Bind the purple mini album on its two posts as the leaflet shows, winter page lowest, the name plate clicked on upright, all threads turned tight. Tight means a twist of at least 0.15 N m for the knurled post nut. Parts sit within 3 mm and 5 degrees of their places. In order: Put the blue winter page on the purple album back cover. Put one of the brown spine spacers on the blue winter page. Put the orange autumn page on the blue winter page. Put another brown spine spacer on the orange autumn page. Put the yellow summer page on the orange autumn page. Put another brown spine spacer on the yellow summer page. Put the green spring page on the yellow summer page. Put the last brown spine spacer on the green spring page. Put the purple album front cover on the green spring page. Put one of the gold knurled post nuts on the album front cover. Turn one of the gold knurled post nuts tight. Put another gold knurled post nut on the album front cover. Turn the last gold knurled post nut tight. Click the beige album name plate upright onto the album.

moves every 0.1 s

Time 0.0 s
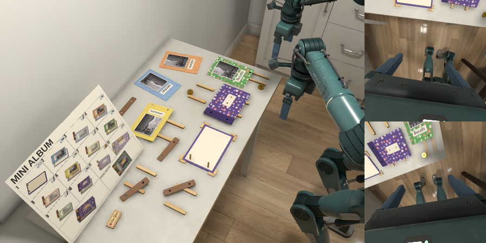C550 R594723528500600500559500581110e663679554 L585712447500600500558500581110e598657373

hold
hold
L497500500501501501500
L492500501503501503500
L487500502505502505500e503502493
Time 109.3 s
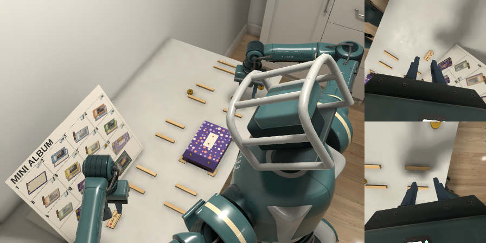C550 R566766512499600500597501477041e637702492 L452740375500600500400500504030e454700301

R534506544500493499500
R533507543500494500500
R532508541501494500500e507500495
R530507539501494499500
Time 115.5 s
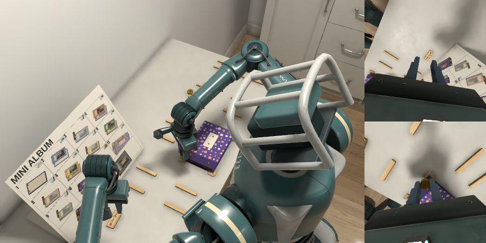C550 R502770443500600500457500590024e559698488 L452740375500600500400500504030e454700301

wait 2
R505501502
R510503505
R514505507
R515506507
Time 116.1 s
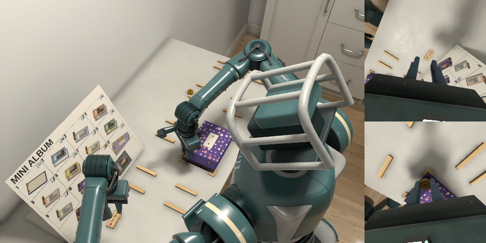C550 R505771444500600500457500590024e562698490 L452740375500600500400500504030e454700301

R510506504
R504506502
R500505500
R500503500
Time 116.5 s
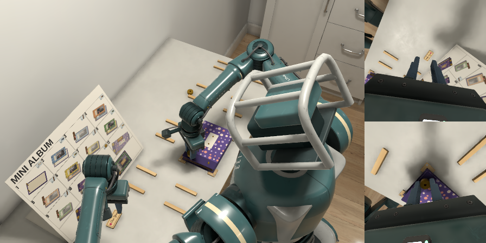C550 R508774446500600500457500590024e565699491 L452740375500600500400500504030e454700301

hold
R500501500499503500500
R500501500499522500500
R500501500500544500500
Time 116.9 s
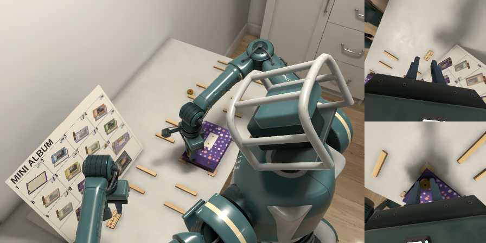C550 R508774446500600500468500595024e565700491 L452740375500600500400500504030e454700301

R500501500500555500500e500497500
R500501500499556500500
R500501500500557500500
R500501500500557500500
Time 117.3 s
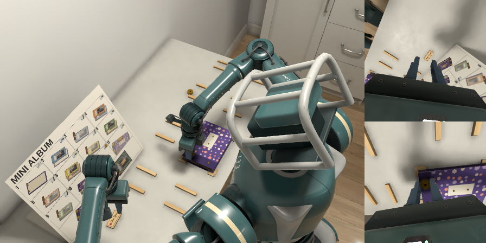C550 R508774446500600500547500588024e564699491 L452740375500600500400500504030e454700301

R500501500499556500500e499498499
R500501500499556500500
R500501500500557500500
R500501500500557500500
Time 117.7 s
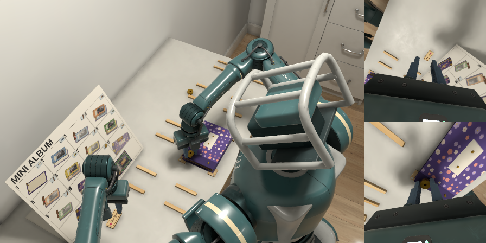C550 R508774446500600500594500535024e564698491 L452740375500600500400500504030e454700301

R500501500500557500500e499498499
R500501500500556500500
R500501500500557500500
R500501500499556500500e501496500
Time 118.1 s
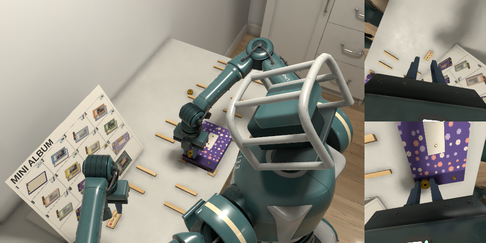C550 R508774446500600501584500446024e564698491 L452740375500600500400500504030e454700301

R500501500500557500500
R500501500500557500500
R500501500500557500500
R501501500500556500500
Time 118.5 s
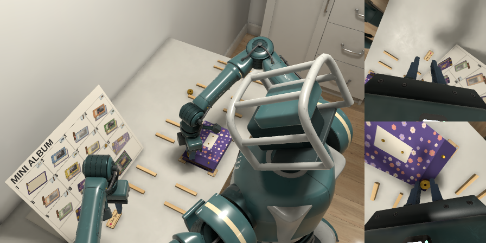C550 R508774446500600500527500404024e564696490 L452740375500600500400500504030e454700301

R500501500500556500500
R500501500500556500500e499496499
R500501500499557500500
R500501500499557500500
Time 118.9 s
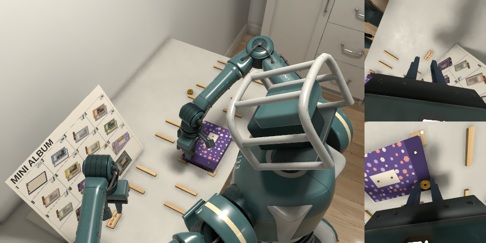C550 R508774446500600500439500421024e564695490 L452740375500600500400500504030e454700301

R500501500500557500500
R500501500500556500500e498496498
R500501500500557500500
R500501500500556500500
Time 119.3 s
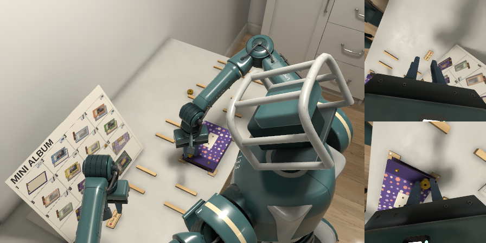C550 R508774446500600500400500491024e563694490 L452740375500600500400500504030e454700301

R500501500499556500500e500496499
R500501500499552500500
R500501500500534500500
hold
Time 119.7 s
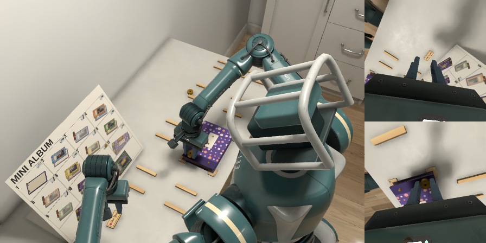C550 R508774446500600500418500557024e563693489 L452740375500600500400500504030e454700301

hold
hold
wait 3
R500501500500500500510
R500501500500500500507
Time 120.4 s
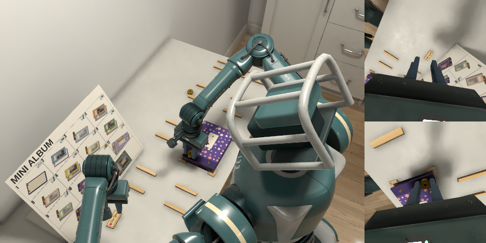C550 R508774446500600500419500559024e563692489 L452740375500600500400500504030e454700301

hold
hold
R500500500500487500500
R500500500500465500500
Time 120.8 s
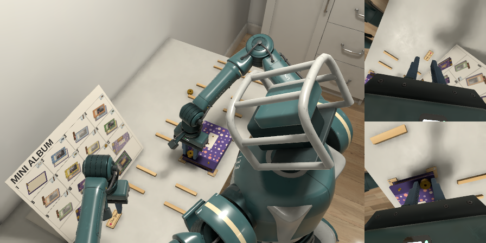C550 R508775446500600500412500547031e563693489 L452740375500600500400500504030e454700301

R500500500500448500500
R500500500500443500500
R500500500500443500500
R500500501500443500500e500500500
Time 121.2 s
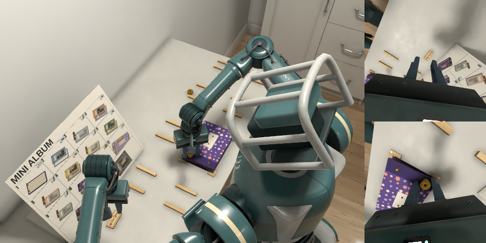C550 R508775446501600500406500467031e563695490 L452740375500600500400500504030e454700301

R500500501500443500500
R500500500500443501500
R500500500500442501500
R500500500500443500500
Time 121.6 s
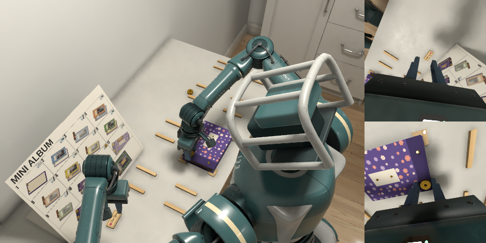C550 R508775446500600500462500408031e564696490 L452740375500600500400500504030e454700301

R500500500500442500500
R500500500500442500500e500500500
R500500500500442501500
R500500500500443501500
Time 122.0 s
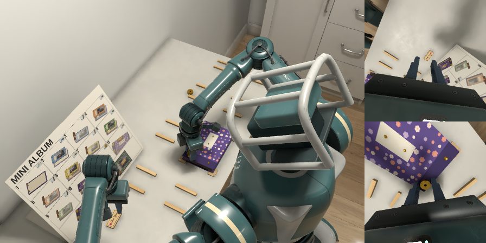C550 R508775446500600500544500410031e564697490 L452740375500600500400500504030e454700301

R500500500500444500500
R500500500500443500500
R500499500500443500500e500500500
R500499500500442500500
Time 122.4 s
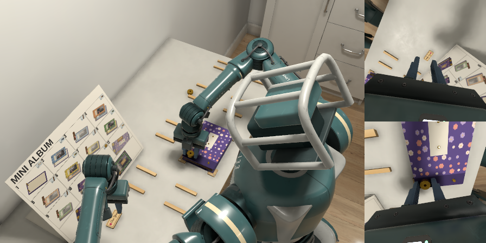C550 R509775446500600500593500462031e564698491 L452740375500600500400500504030e454700301

R500500500500442501500
R500501500500443501500
R500500500500443500500
R500500499500443500500e500499500
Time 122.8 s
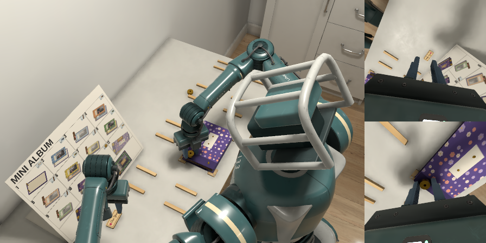C550 R508775446500600500585500553031e565699491 L452740375500600500400500504030e454700301

R500500499500442500500
R500500500501442500500
R500500500501442500500
R500500500500442500500
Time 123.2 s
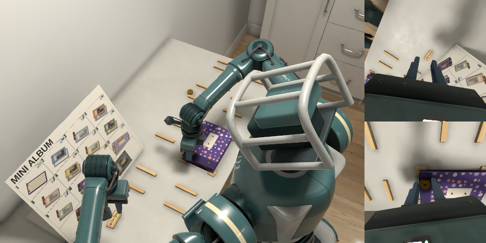C550 R508775446500600500517500599031e565699491 L452740375500600500400500504030e454700301

R500500500500443500500e500500500
R500500500500442500500
R500499500500455500469
R500500500500478500500
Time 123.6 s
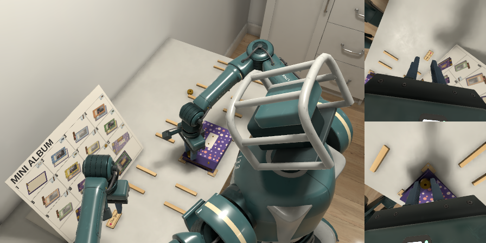C550 R509774446500600500452500587027e565700491 L452740375500600500400500504030e454700301

R500500500500494500500
hold
R500500500500513500500
R500500500500536500500
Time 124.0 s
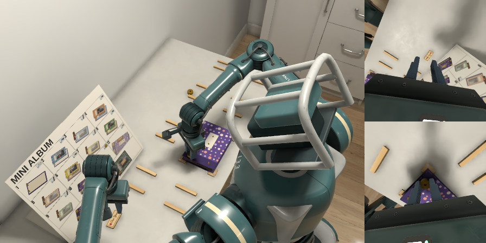C550 R508774446500600500459500591022e565700491 L452740375500600500400500504030e454700301

R500500500500551500500e499497499
R500501500500556500500
R500501500500557500500
R500501500500558500500
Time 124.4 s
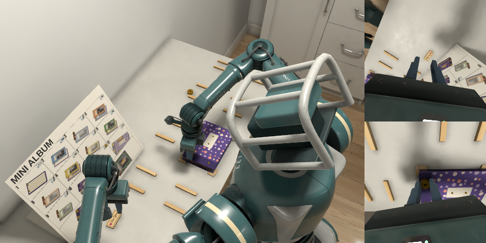C550 R508774446500600500539500592022e565699491 L452740375500600500400500504030e454700301

R500501500500558500500e500498500
R500501501500558500500
R500501501500557500500
R500501501499557500500e501497500
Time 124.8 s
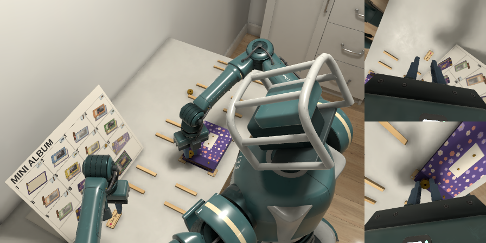C550 R508774446500600500591500542022e564699491 L452740375500600500400500504030e454700301

R500501501499558500500
R500501501500558500500
R500501501500557500500
R500501501500557500500e500497500
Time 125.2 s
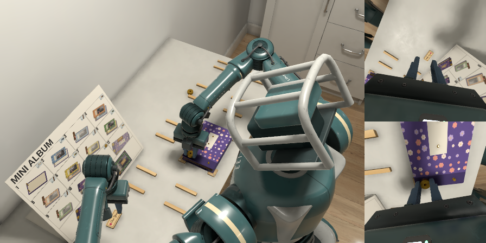C550 R508774446500600500592500460022e564698491 L452740375500600500400500504030e454701301

R500501501500557499500
R501501501500558499500
R501501500500558500500
R501501500500557500500e498496498
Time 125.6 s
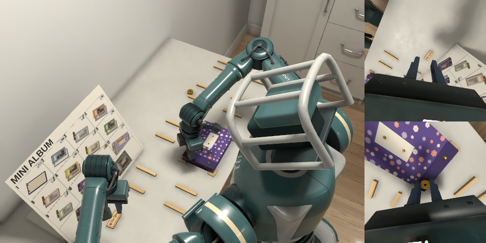C550 R508774446500600500532500405022e564697491 L452740375500600500400500504030e454700301

R501501500500558500500
R501501500500558499500
R501501500499558499500
R501501500499557500500e500496499
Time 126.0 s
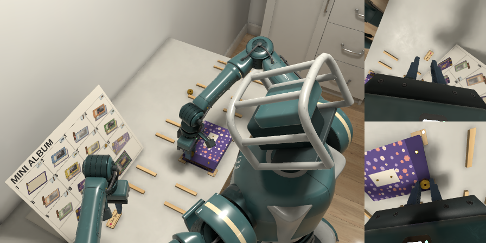C550 R508775446500600500442500419022e564696490 L452740375500600500400500504030e454700301

R500501500500557500500
R500501500500558500500
R500501500500557500500
R500501500499558500500
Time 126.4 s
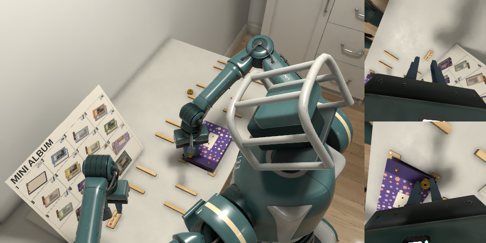C550 R508775446500600500401500489022e564695490 L452740375500600500400500504030e454700301

R500501500499557500500e500494499
R500501500500557500500
R500501500500545499500
R500501500500522499500
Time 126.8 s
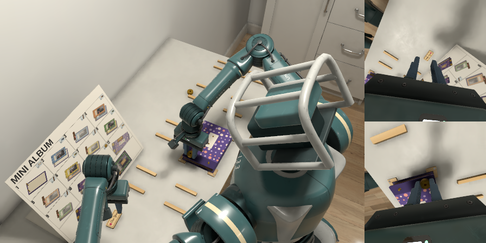C550 R508775446500600500417500556022e563693489 L452740375500600500400500504030e454700301

R500501500500507500500
hold
hold
hold
R500501500500499500510
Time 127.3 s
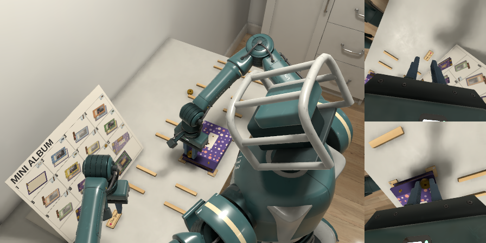C550 R508775446500600500419500559022e563693489 L452740375500600500400500504030e454700301

R500501500500499500509
hold
hold
R500499500500487500500
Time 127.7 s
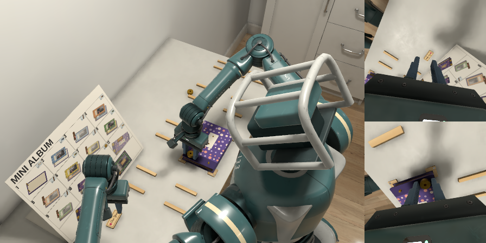C550 R509775446500600500419500558031e563693489 L452740375500600500400500504030e454700301

R500499500500465500500
R500500500500449500500
R500500500500443500500
R499500500500442500500
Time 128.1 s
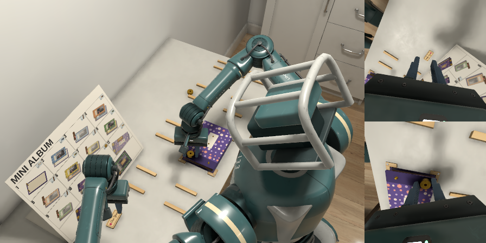C550 R509775446500600500400500498031e563695490 L452740375500600500400500504030e454700301

R500500500500441500500e501501501
R500500500500442500500
R500500500500443501500
R500500500500442501500
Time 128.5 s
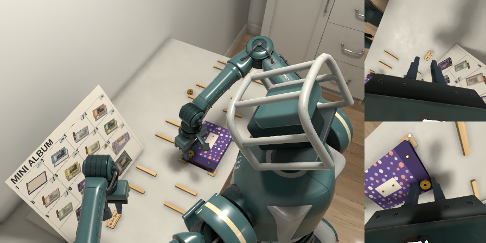C550 R508775446500600500436500423031e564696490 L452740375500600500400500504030e454700301

R500500500500442500500
R500500500500442500500e500499500
R500500500500442500500
R500500500500443500500
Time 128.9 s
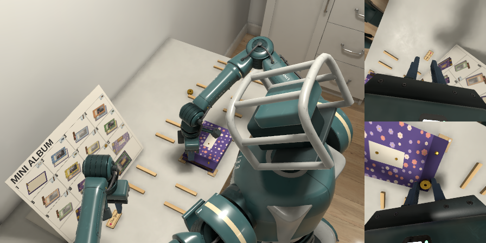C550 R508775446500600500504500400031e564696490 L452740375500600500400500504030e454700301

R500500500500442500500
R500500500500443501500
R500500500500442501500
R500500500500442500500
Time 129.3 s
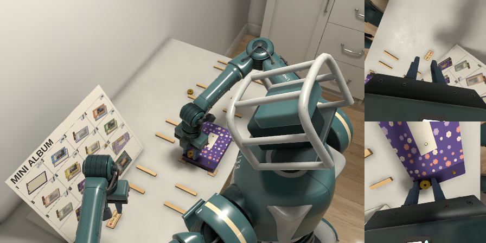C550 R509775446500600500584500445031e564698491 L452740375500600500400500504030e454700301

R500499500500442500500e499498499
R500500500500442500500
R500500500500443500500
R500500500500442500500
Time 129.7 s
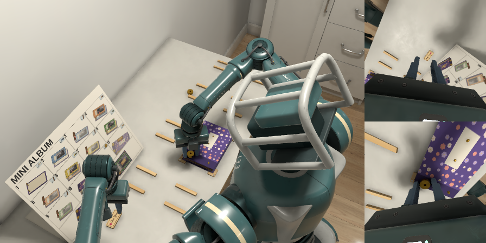C550 R509775446500600500597500526031e564698491 L452740375500600500400500504030e454700301

R499500500500441501500
R500500500500442501500
R500500500500442500500
R500500500501442500500e500499500
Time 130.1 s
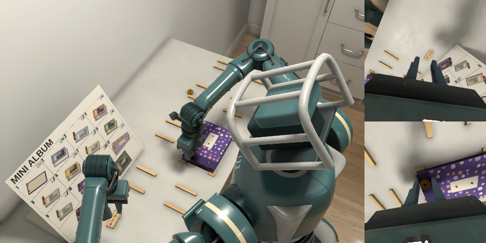C550 R508775446499600500554501584031e565700491 L452740375500600500400500504030e454700301

R500500500501442500500
R500499500500455500469
R500500500500477500500
hold
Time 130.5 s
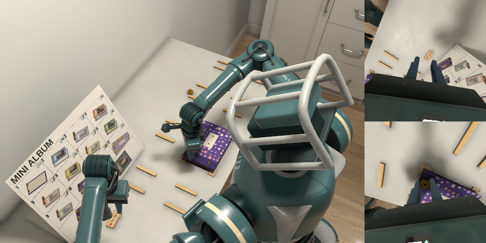C550 R508774446500600500484500599023e565700491 L452740375500600500400500504030e454700301

hold
R500501500500513500500
R500501500500536500500
R500501500500552499500e500496500
